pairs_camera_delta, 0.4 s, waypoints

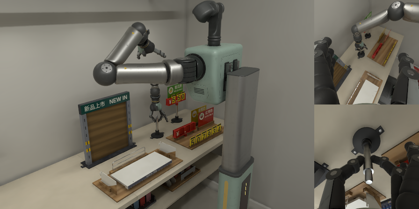R -4 123 1979, 5 95 32, 99 -9 13, 9, tips 0 -12 143, 23 79 145, 0 14 145, -23 79 145. L -33 -287 1478, 23 22 95, 96 13 -27, 126, tips 0 76 145, 23 -74 147, 0 -74 147, -23 -74 147. Base. Camera 898, -2 -94 -33

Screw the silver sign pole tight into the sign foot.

R: position x=+3 y=+3 z=-2 rotation rx=+2.4 ry=+47.0 rz=+16.2 grip=-9 thumb thumb_x=+0 thumb_y=+25 thumb_z=-14 index index_x=+0 index_y=-1 index_z=+0 middle middle_x=+0 middle_y=-35 middle_z=-21 ring ring_x=+0 ring_y=-1 ring_z=+0 | L: position x=+1 y=+0 z=-1 rotation rx=+0.0 ry=+0.0 rz=+0.1 | base forward=+0 left=+0 turn_left=+0.0
